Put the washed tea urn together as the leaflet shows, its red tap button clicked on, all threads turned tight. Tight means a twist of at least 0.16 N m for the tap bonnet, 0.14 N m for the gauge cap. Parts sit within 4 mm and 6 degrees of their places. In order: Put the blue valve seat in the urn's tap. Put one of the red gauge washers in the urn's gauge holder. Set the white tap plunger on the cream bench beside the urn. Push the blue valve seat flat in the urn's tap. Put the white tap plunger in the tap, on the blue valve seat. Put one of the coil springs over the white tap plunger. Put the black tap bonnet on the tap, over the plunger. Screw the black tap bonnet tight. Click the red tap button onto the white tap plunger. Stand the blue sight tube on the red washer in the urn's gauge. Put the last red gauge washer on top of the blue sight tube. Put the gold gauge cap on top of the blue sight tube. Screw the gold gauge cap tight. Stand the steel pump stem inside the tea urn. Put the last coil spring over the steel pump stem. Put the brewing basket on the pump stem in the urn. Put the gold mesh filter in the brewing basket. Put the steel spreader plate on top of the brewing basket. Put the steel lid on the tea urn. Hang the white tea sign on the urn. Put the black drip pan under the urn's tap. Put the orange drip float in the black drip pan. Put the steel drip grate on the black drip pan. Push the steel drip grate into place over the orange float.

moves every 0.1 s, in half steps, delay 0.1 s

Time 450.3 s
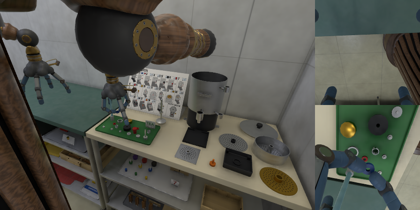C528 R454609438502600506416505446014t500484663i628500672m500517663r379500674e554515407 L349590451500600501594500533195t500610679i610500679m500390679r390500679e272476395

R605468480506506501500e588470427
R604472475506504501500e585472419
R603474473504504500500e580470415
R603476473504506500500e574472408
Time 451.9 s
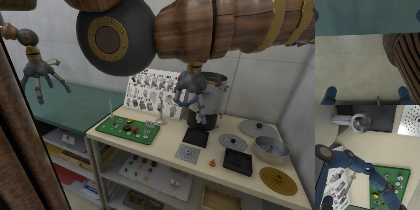C528 R546587416501598522408510462014t500484663i628500672m500517663r379500674e597491311 L349591451500600501594500533195t500610679i610500679m500390679r390500679e272477395

R562508487e498508458
R536528498502502501500e501518483
R513536506
R502524505
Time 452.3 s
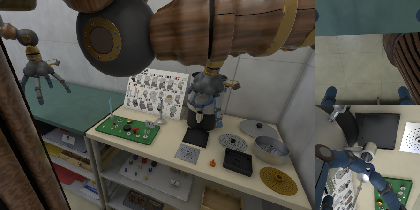C528 R558590415501597524407510464014t500484663i628500672m500517663r379500674e598495306 L349590451500600501594500533195t500610679i610500679m500390679r390500679e272477395

hold
R497498497
hold
hold
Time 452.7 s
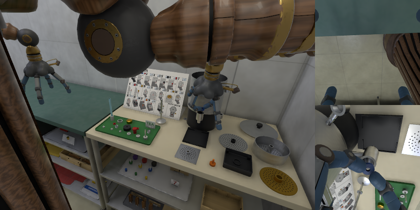C528 R558592415501597524407510464014t500484663i628500672m500517663r379500674e598495306 L349590451500600501594500533195t500610679i610500679m500390679r390500679e272477395

hold
hold
hold
hold
R498498499
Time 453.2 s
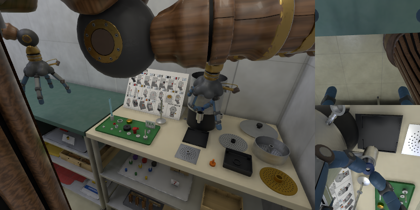C528 R558592415501597524407510464014t500484663i627500672m500517663r379500674e598495306 L349590451500600501594500533195t500610679i610500679m500390679r390500679e272477395

hold
hold
hold
R497510503
R497524507
